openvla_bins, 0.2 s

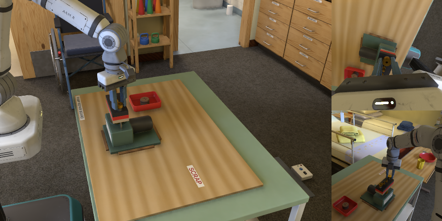R -152 -22 1072, -1 84 54, -76 34 -55, 23. Base. Camera 746, 0 -84 -54

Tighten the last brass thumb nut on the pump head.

128 128 128 128 197 172 0 128 128 128
